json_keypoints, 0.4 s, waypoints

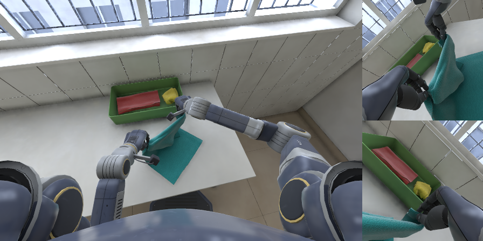R 509 6 918, 13 6 -99, 90 41 14, 0, tips 15 40 124, 20 54 126, 3 51 126, -13 47 121, -28 49 109. L 333 161 917, 17 -1 -99, -98 5 -17, 0, tips 16 -44 122, 23 -59 126, 4 -55 125, -12 -50 122, -27 -52 109. Base. Head 0 58. Camera 101 0 1485, 53 0 -85, 0 -100 0
{"right": {"points": [494.2, -1.2, 1036.7, 500.5, 1.5, 916.5, 518.5, 9.7, 919.3], "thumb": [15.1, 40.0, 124.1], "index": [19.9, 53.9, 126.4], "middle": [2.8, 51.0, 125.9], "ring": [-12.8, 46.9, 121.3], "little": [-27.7, 48.9, 109.1]}, "left": {"points": [313.5, 162.5, 1034.9, 323.6, 161.7, 914.9, 343.3, 160.7, 918.2], "thumb": [15.9, -44.5, 121.9], "index": [23.0, -58.5, 126.1], "middle": [3.6, -54.8, 124.8], "ring": [-12.1, -50.0, 121.6], "little": [-27.2, -51.8, 109.4]}, "base": [0.0, 0.0, 0.000], "head": [0.000, 1.011]}

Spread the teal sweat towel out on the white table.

{"right": {"points": [491.7, 46.4, 988.6, 493.5, 47.1, 868.2, 511.2, 56.2, 870.2], "thumb": [18.8, 71.1, 108.5], "index": [19.5, 32.1, 116.4], "middle": [4.7, 40.6, 120.2], "ring": [-12.6, 47.5, 122.0]}, "left": {"points": [319.9, 204.1, 983.4, 323.6, 204.5, 863.1, 343.5, 205.0, 865.3], "thumb": [19.1, -68.7, 109.1], "index": [20.0, -38.5, 118.1], "middle": [4.4, -47.6, 121.4], "ring": [-12.1, -49.9, 121.6]}, "base": [0.0, -0.1, 0.000]}
